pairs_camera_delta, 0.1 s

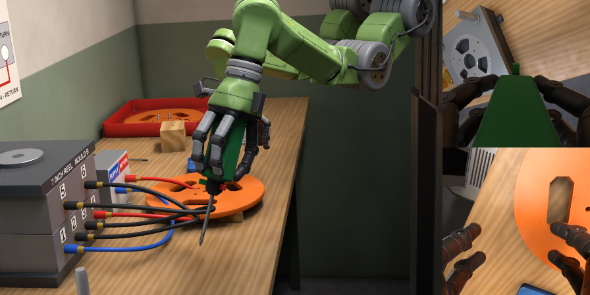R 61 2 1676, 20 92 35, -90 31 -30, 75, tips 19 -46 147, 18 45 147, -18 45 147, -18 -45 147. L -2 35 1119, -24 97 0, 57 14 81, 35, tips 19 25 146, 18 -26 146, -18 -25 146, -18 24 146. Base. Camera 617, -7 -95 -30

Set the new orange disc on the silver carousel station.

R: position x=+0 y=+0 z=+1 rotation rx=-0.1 ry=+0.0 rz=+0.0 thumb thumb_x=+0 thumb_y=+0 thumb_z=+0 index index_x=+0 index_y=+0 index_z=+0 middle middle_x=+0 middle_y=+1 middle_z=+0 ring ring_x=+0 ring_y=+0 ring_z=+0 | L: position x=+1 y=-2 z=+0 grip=-15 thumb thumb_x=-1 thumb_y=-36 thumb_z=-18 index index_x=+0 index_y=+49 index_z=-29 middle middle_x=+0 middle_y=+48 middle_z=-29 ring ring_x=+0 ring_y=-47 ring_z=-28 | base forward=+4 left=+26 turn_left=-0.9
